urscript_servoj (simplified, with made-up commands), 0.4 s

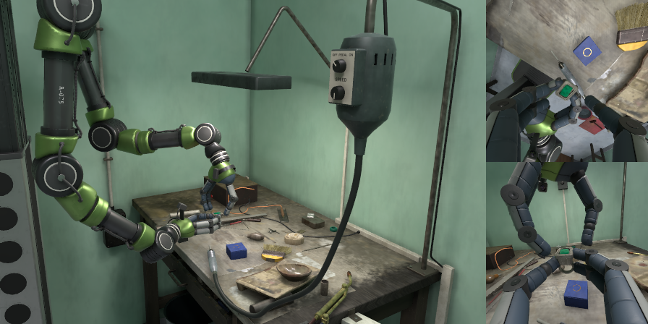R joints -11 -15 64 130 -57 -56, 460 -81 143, 98 17 6, 17 -98 -1, 16, tips 0 -18 146, 12 15 145, -12 15 145. L joints -32 10 88 20 -67 160, 467 -82 178, -16 -4 -99, 61 -79 -6, 53, tips 0 36 146, 12 -34 147, -12 -34 147. Torso joints 762. Base. Camera 83 -1252 645, 36 90 -25, 93 -37 1
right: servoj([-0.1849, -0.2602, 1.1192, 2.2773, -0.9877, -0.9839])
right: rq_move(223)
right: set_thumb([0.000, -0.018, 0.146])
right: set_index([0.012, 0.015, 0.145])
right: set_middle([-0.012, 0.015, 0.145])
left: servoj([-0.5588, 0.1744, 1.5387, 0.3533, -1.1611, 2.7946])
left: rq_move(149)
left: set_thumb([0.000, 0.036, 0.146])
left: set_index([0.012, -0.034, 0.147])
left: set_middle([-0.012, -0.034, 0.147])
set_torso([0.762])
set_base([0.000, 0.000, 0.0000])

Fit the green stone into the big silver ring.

right: rq_move(254)
right: set_thumb([0.000, 0.013, 0.130])
right: set_index([0.012, -0.010, 0.133])
right: set_middle([-0.012, -0.009, 0.134])
left: servoj([-0.5747, 0.1498, 1.6070, 0.2898, -1.2009, 2.8301])
set_base([0.000, 0.000, 0.0004])
